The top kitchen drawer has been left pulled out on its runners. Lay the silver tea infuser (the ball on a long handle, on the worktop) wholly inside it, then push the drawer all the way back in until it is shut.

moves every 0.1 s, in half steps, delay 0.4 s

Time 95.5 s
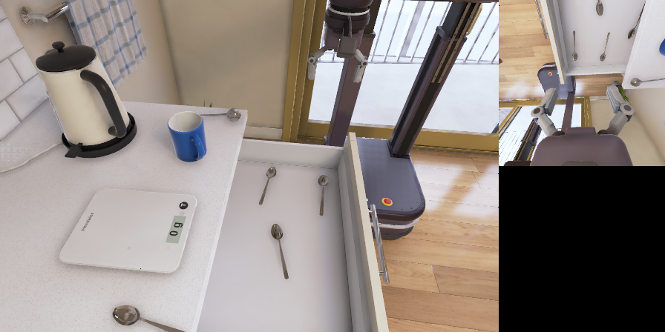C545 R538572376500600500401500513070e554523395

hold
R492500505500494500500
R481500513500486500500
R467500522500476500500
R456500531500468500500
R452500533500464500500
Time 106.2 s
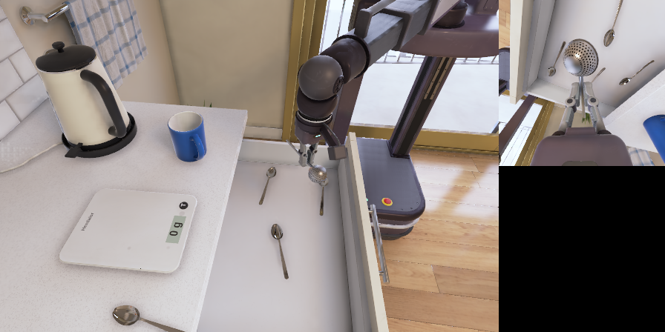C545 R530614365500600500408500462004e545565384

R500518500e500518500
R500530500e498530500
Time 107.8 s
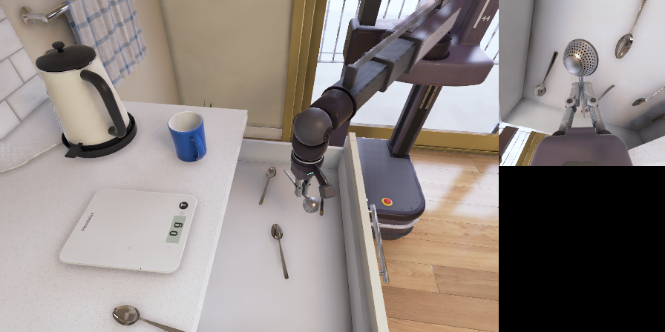C545 R530642365500600500408500462004e545592384

R500548500e498542498
R500536500e498536498
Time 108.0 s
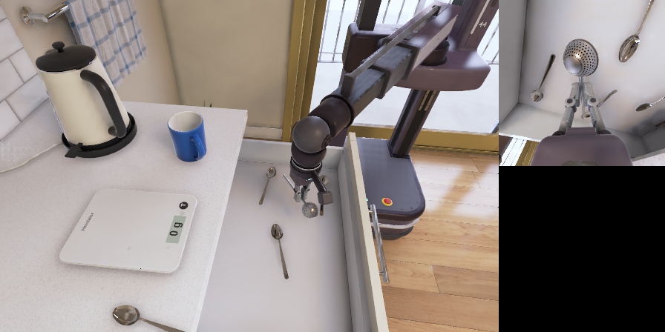C545 R530647365500600500408500462004e545596384

R500520500e498520498
R500504500
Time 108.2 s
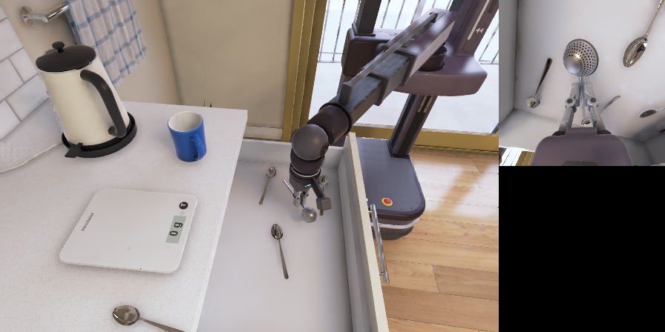C545 R530652365500600500408500462004e545602384

hold
hold
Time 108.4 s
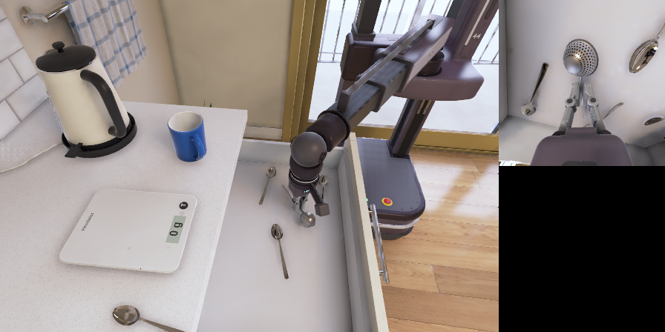C545 R530656365500600500408500462004e545606384

hold
R500500500500500500536
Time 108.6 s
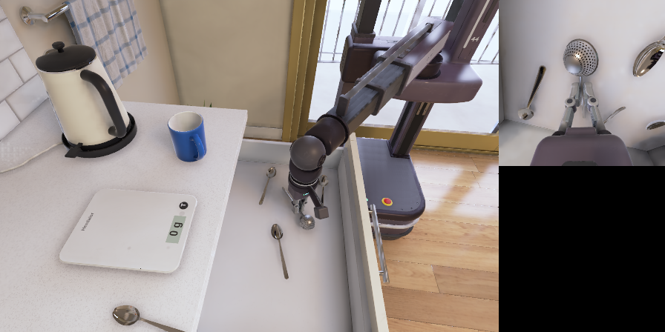C545 R530658365500600500408500462005e545609384

hold
hold
hold
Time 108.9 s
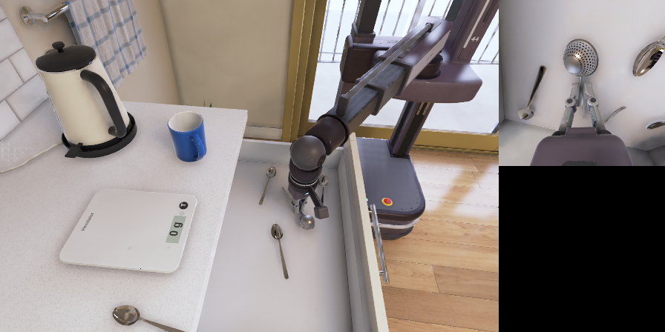C545 R530658365500600500408500462004e545609384

hold
hold
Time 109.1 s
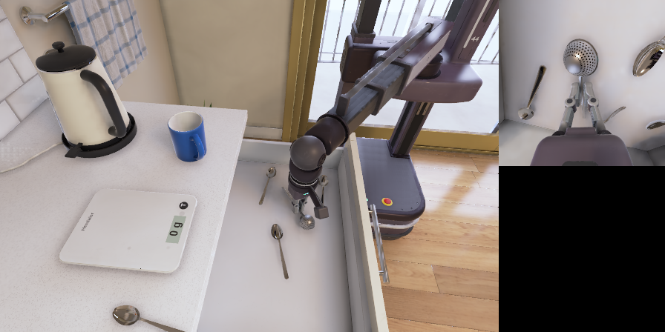C545 R530658365500600500408500462008e545609384

hold
hold
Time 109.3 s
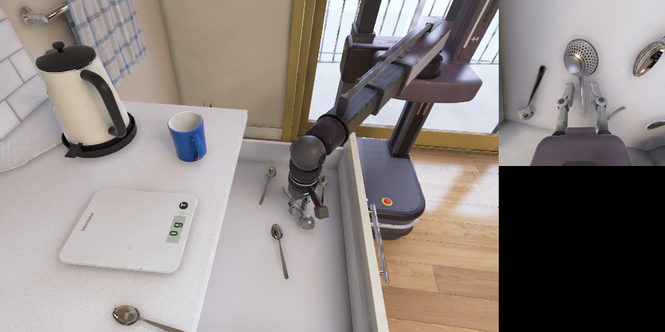C545 R530658365500600500408500462030e545609384

R500500500500502504500
R498498500503506512500
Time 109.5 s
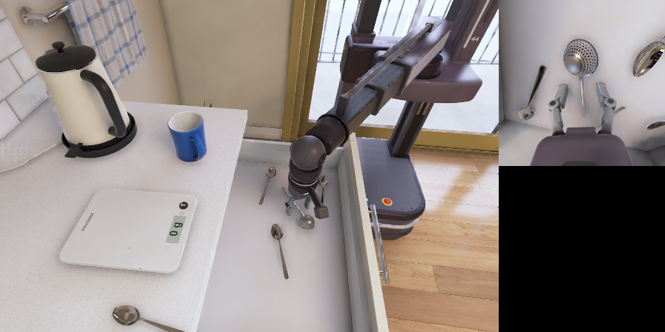C545 R530658365500600500408500462042e545609384

R498498500503510522500
R498496500502512530500
R498490500502512532500
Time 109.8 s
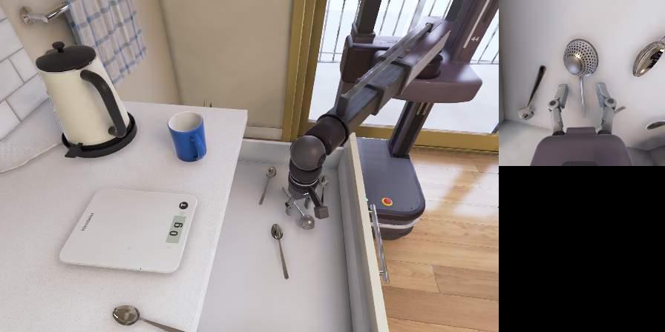C545 R530658365500600500408500462042e545609384

R498486500502512534500
R498484500500514534500
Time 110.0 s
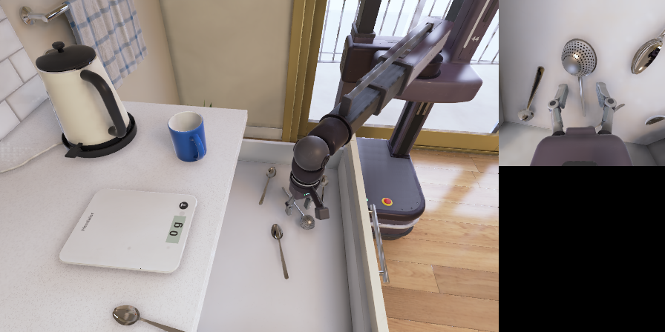C545 R529658365494600501407495464042e547609384

R498482500500514534500
R498476500500512534500
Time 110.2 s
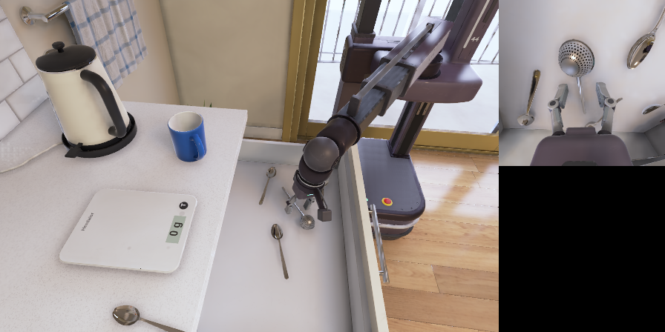C545 R529657365482598502406484469042e552609384

R498474500498512534500
R498470500498512534460
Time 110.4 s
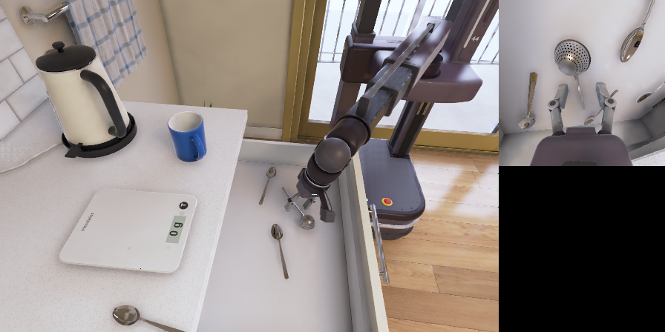C545 R529655365470595504408472473042e557609383

R498468500498510534460
R498464500496510534460
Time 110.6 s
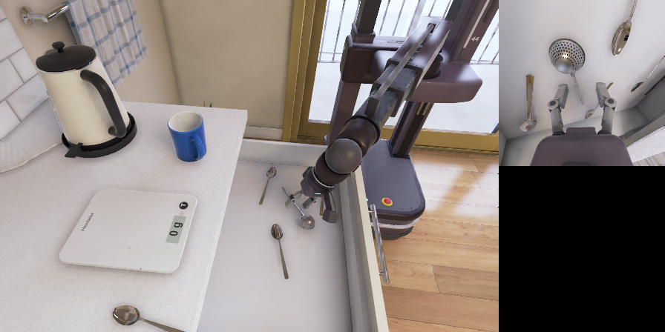C545 R529653365458590506411460478042e562609383

R498462500496510534500
R498460500494510534500
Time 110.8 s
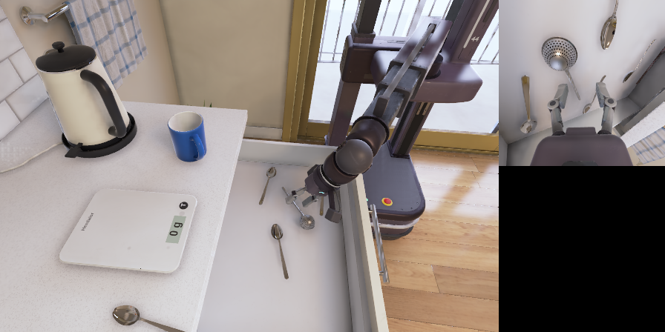C545 R529650365447584507416448482042e567609383

R498456500494508534500
R506454500494508534460
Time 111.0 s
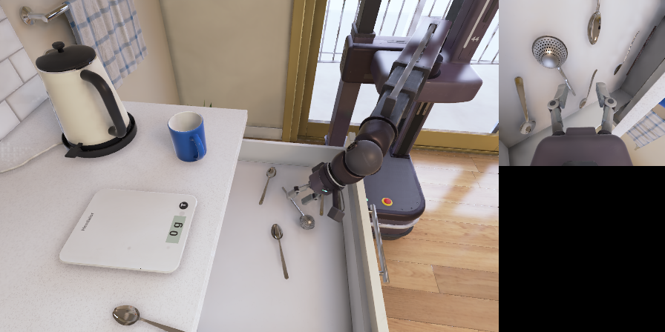C545 R528646365436577509423438486042e571609382

R518452495494508534500
R533450490494506534500
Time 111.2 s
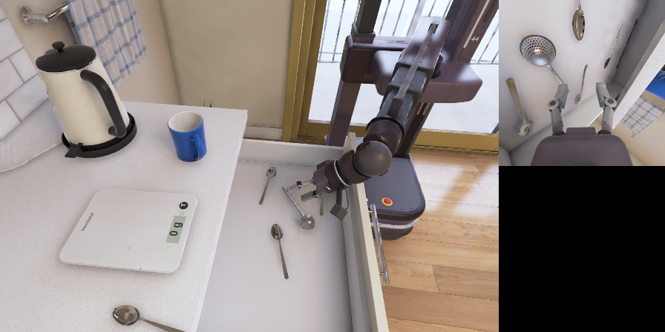C545 R528642365427568510431428490042e575609382

R549448487492506535500
R565450482492506533500
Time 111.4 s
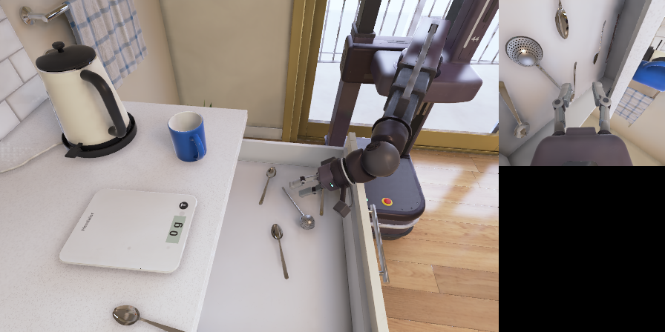C545 R528637365419558511441419494026e579609382

R579458479496504526500
R585472476497502518500
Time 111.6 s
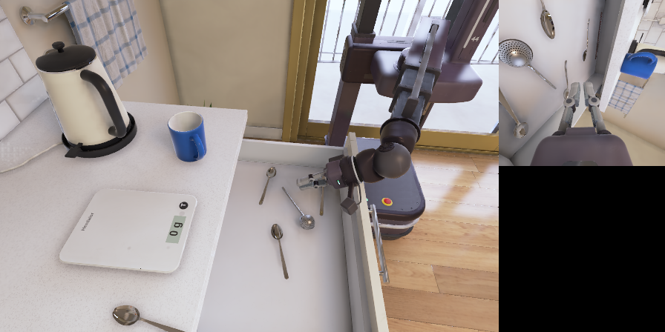C545 R531632365413547512452412498000e583609381

R587488476
R587498476
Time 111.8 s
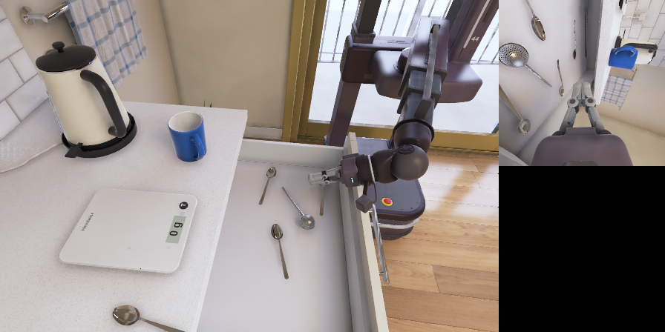C545 R537627363408536513464407502000e590609380

R587500476
R579500479
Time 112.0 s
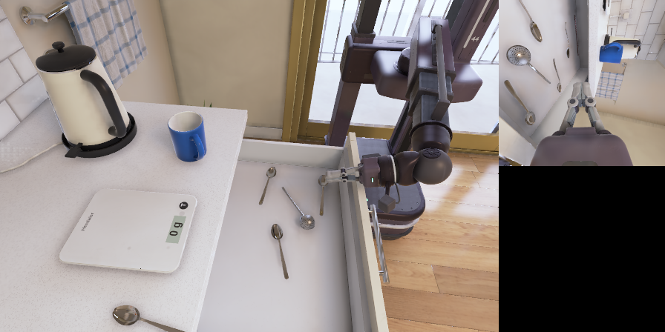C545 R546623360405528513473404503000e599609378

R565500482
R541502487
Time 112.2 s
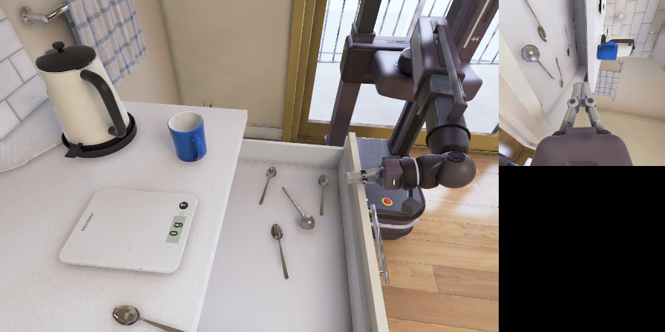C545 R556622358404526513474403504000e608609376

R518502495
hold
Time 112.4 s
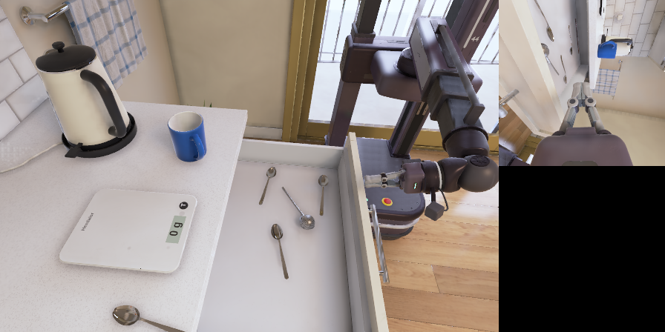C545 R565622355404526513475403504000e616609373

hold
hold
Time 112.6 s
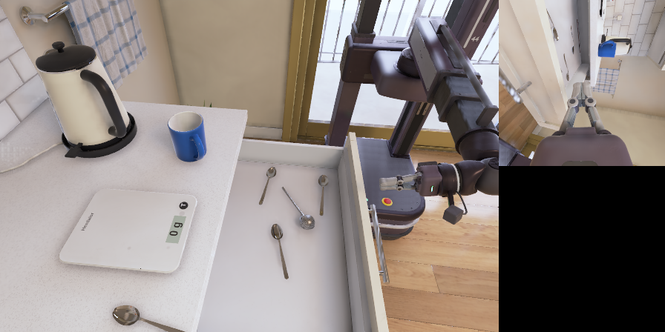C545 R572622353404526513475403504000e623609372

R500504500
R500516500e500516500
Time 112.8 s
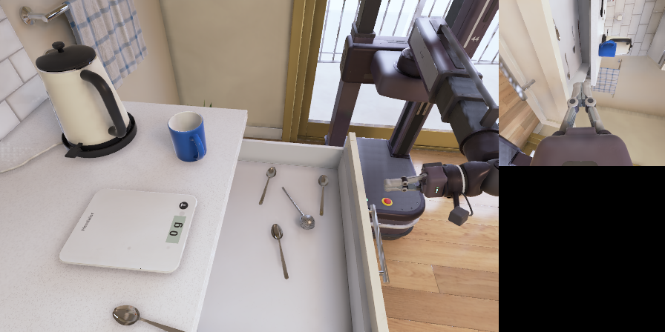C545 R573622353404526513474403504000e624609371

R500530500e500532500
R500544500e498540500
R500554500e498544500
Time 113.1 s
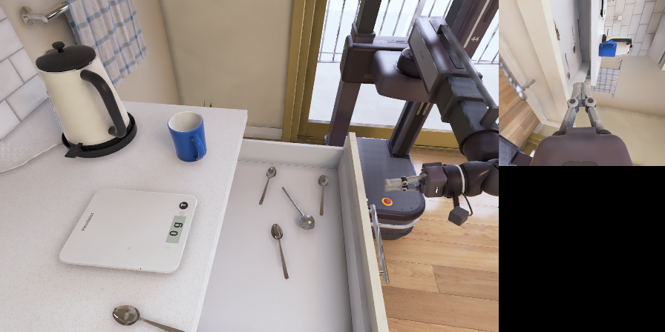C545 R573622353404526513474403504000e624609371

R500556500e498544500
R500552500e498542500
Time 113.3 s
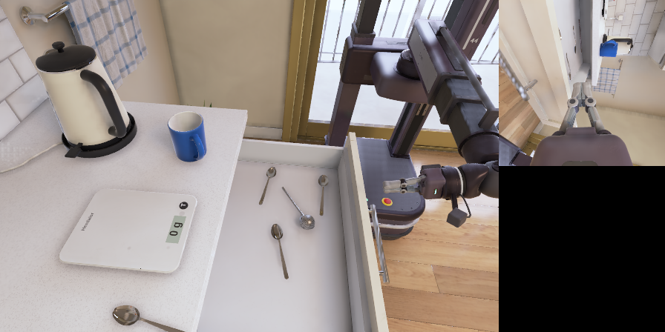C545 R573624353404526513474403504000e624610371

R500548500e500542500
R500548500e500542500
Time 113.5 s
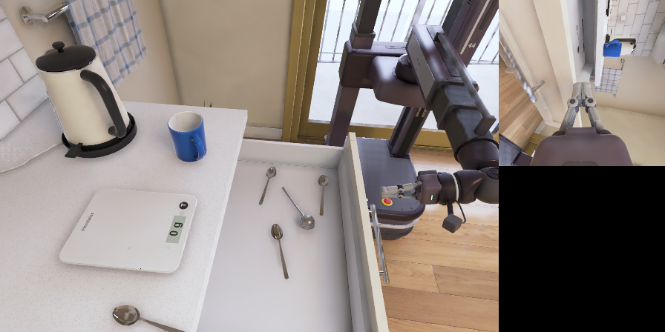C545 R573629353405527513474404504000e624615371

R500540500e500542498
R500526498e502532498
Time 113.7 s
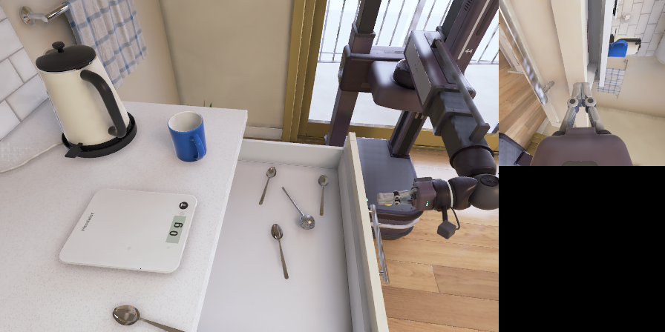C545 R573635353405528513473404504000e624620371

hold
R500498500
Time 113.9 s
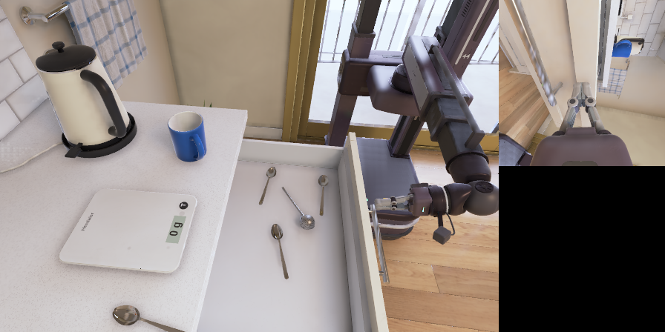C545 R573640353405528513473404504000e624625371

hold
hold
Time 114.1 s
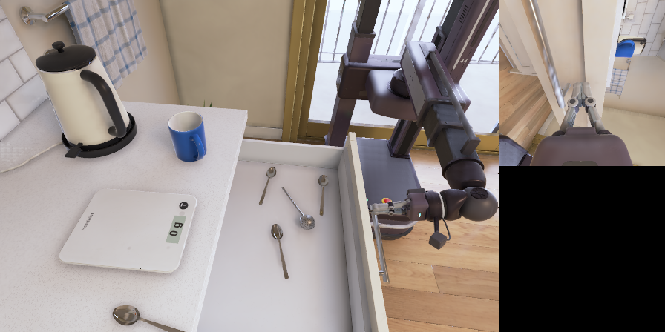C545 R573644353404526513474404504000e624630371

hold
R486500503
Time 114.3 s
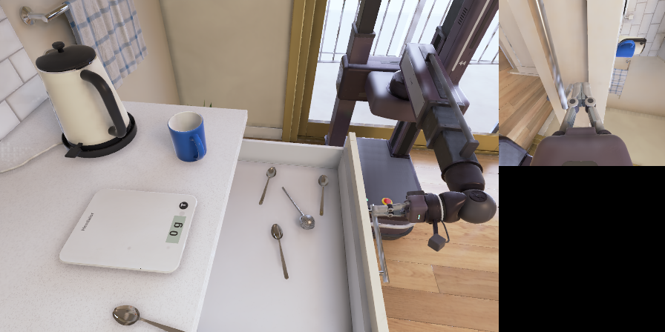C545 R573644353404526513474403504000e624632371

R472500504
R464500504
R460500505
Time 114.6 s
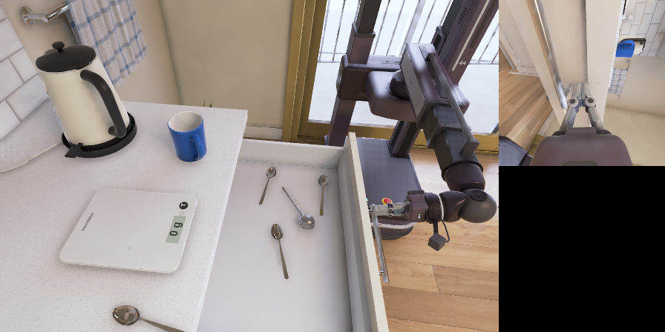C545 R573644353404526513474403504000e624632371

R450500507
R434500508
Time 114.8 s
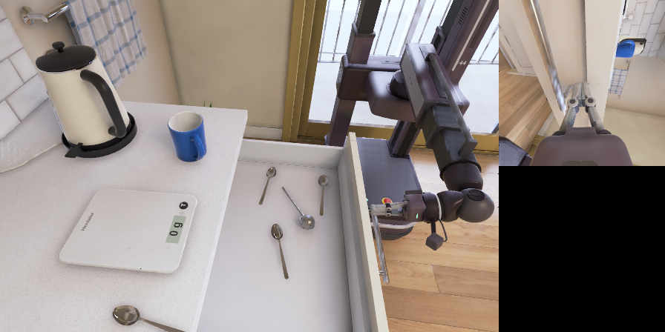C545 R571644354404526513474403504000e623632371

R423500511
R417500512
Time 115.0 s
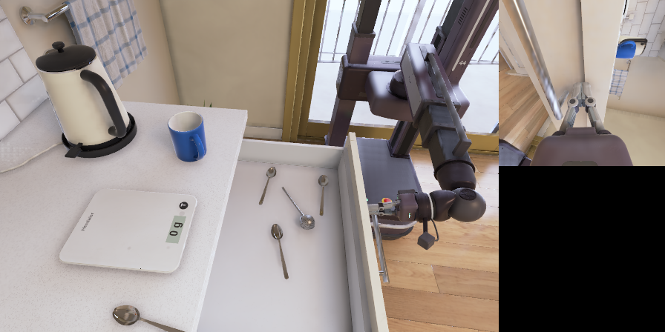C545 R567644354404526513474403504000e620632372

R413500512
R413500512
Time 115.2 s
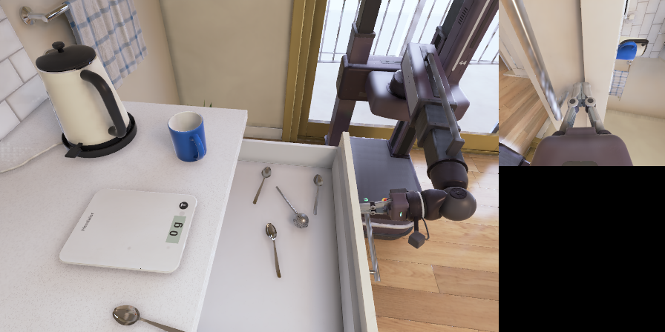C545 R561644355404526513474403504000e616632372

R415500512
R417500512
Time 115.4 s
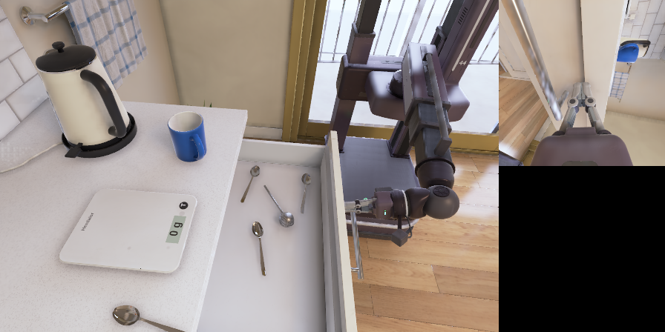C545 R553644356404526513474403504000e609632373

R415500512
R415500512
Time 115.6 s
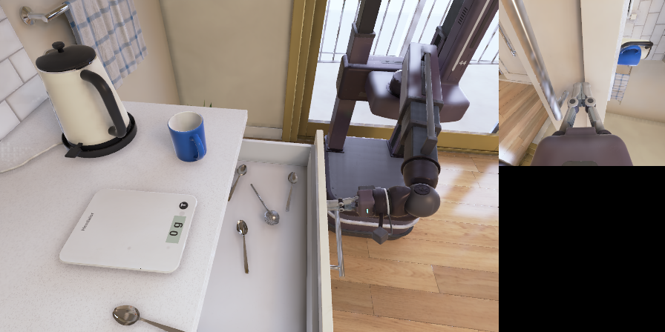C545 R543644357404526513474403504000e601632374

R415500512
R415500512
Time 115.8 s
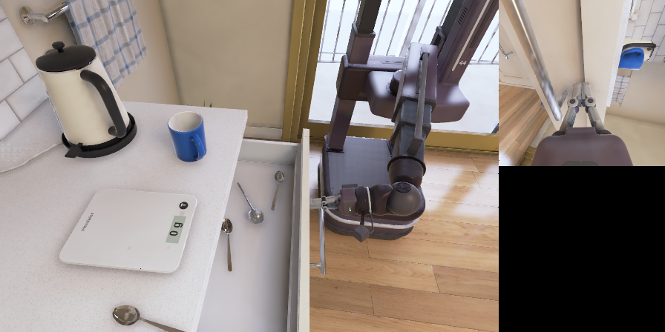C545 R534644359404526513474403504000e592632375

R413500512
R415500512
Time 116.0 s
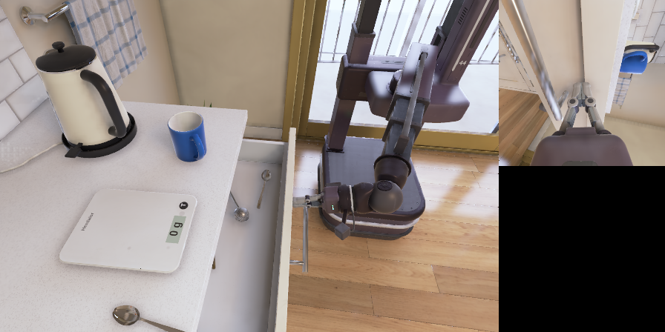C545 R524644360404526513474403504000e584632375

R417500512
R421500511
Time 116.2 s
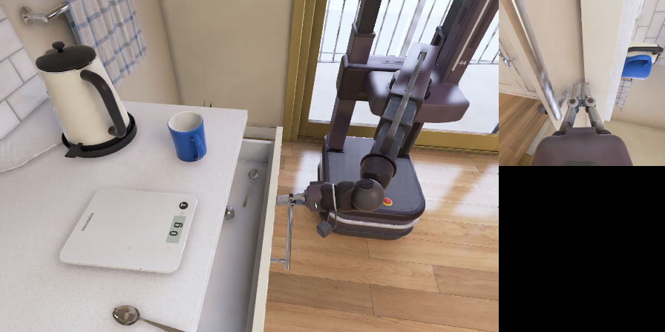C545 R515644361404526513474403504000e576632376

R428500509
R440500508
